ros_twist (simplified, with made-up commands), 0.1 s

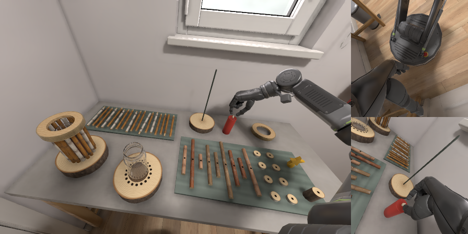R 455 -510 917, 8 7 -99, 71 70 11, 5, tips 15 32 124, 15 61 125, 6 44 74, -10 40 66, -22 39 60. L 220 261 640, 16 46 -88, 38 79 48, 96, tips 15 12 123, 21 -106 124, 4 -106 125, -13 -107 122, -28 -104 102. Base. Head -24 32. Camera 158 -38 1269, 67 -35 -65, -40 -91 7

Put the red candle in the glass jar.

right_twist: {linear: {x: 0.000, y: 0.000, z: -0.029}, angular: {x: 0.00, y: 0.00, z: 0.00}}
right_gripper: {position: 0.006}
right_thumb: {thumb_x: 0.000, thumb_y: 0.000, thumb_z: 0.000}
right_index: {index_x: 0.000, index_y: 0.000, index_z: 0.000}
right_middle: {middle_x: 0.000, middle_y: 0.000, middle_z: 0.000}
right_ring: {ring_x: 0.000, ring_y: 0.000, ring_z: 0.000}
right_little: {little_x: 0.000, little_y: 0.000, little_z: 0.000}
left_twist: {linear: {x: 0.000, y: 0.000, z: 0.000}, angular: {x: 0.00, y: 0.00, z: 0.00}}
left_gripper: {position: 0.096}
left_thumb: {thumb_x: 0.000, thumb_y: 0.000, thumb_z: 0.000}
left_index: {index_x: 0.000, index_y: 0.000, index_z: 0.000}
left_middle: {middle_x: 0.000, middle_y: 0.000, middle_z: 0.000}
left_ring: {ring_x: 0.000, ring_y: 0.000, ring_z: 0.000}
left_little: {little_x: 0.000, little_y: 0.000, little_z: 0.000}
cmd_vel: {linear: {x: 0.000, y: 0.000}, angular: {z: 0.00}}
head: {pan: 0.00, tilt: 0.00}
